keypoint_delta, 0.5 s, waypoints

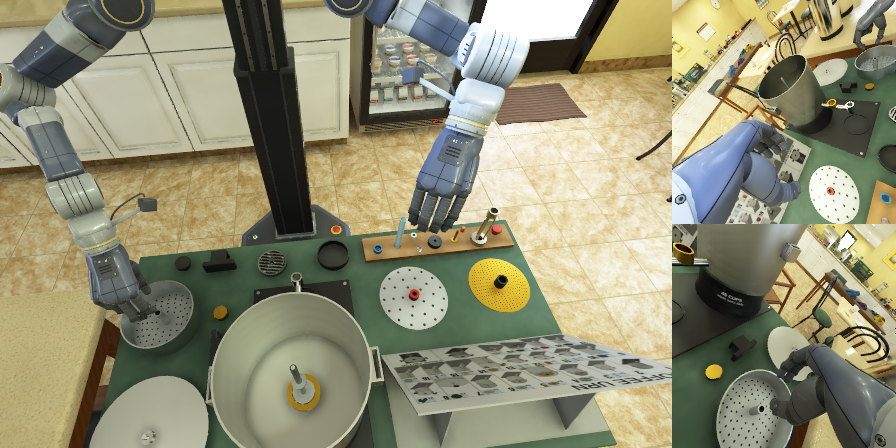R -395 658 293, 2 100 1, 35 0 -94, 31, tips 15 24 125, 24 70 126, 6 70 125, -10 40 66, -21 39 60. L 144 464 371, 0 100 0, 48 0 88, 50, tips 15 -15 124, 21 -79 125, 4 -80 125, -12 -80 122, -27 -82 109. Base. Camera 807, -1 81 59, 100 2 0

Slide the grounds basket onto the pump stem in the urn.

R482564512492501501497501494t500500500i500500500m500500500r500500500l500500500 L500500500498500496503500504t500500500i500500500m500500500r500501500l500500500 B500500500
